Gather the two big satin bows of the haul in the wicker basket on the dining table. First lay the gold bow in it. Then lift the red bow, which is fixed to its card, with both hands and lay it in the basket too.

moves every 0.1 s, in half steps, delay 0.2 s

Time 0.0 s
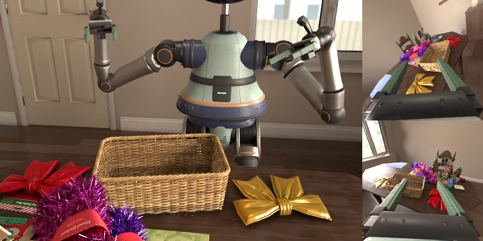C523 R432558566516519403401503484080e422617636 L577567529422518440448536577080e640626564

hold
L499512488504496499500
L497530470510490498500
L493546452516482498500
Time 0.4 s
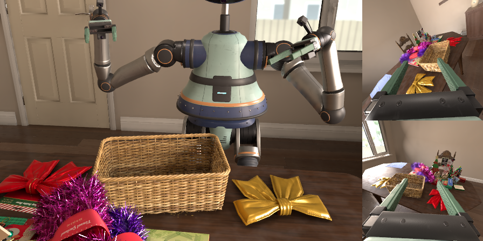C523 R432558566516519403401503484080e422617636 L577568528423519439447536577080e640626564

L492558440520478497500
L491566434524476497500
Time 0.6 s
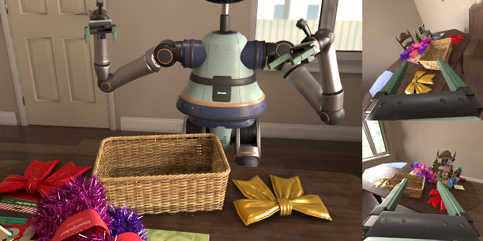C523 R432558566516519403401503484080e422617636 L576573523427523435443531576080e640628565

L492568432524474497500e485510499
L493566434524474497500e480510494
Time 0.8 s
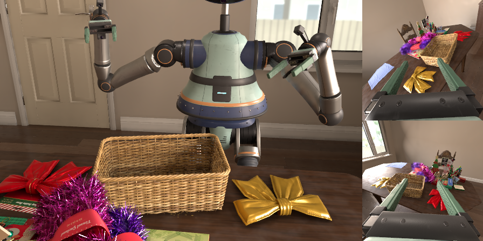C523 R432558566516519403401503484080e422617636 L575580515434530431436525573080e639629566

L493566434524474497500
L492566430524474497500
